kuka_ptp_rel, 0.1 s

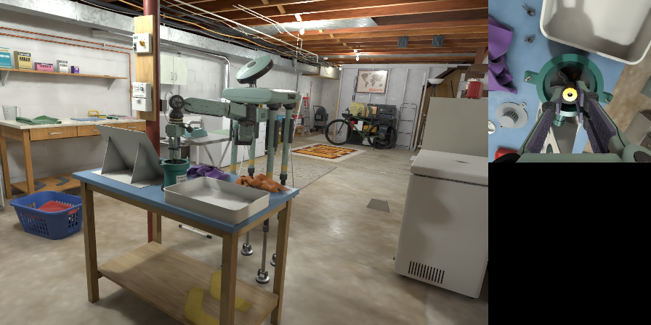R joints -41 115 88 79 65 96 -145, 789 -21 169, 0 0 -100, 97 25 0, 22. Torso joints 588. Base. Camera 1850 1000 478, -83 -50 -22, -53 85 5

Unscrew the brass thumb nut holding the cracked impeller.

PTP_REL {A1 0.06, A2 0.08, A3 0.07, A4 -0.09, A5 -0.06, A6 0.03, A7 -4.72}
GRIP(32.2)
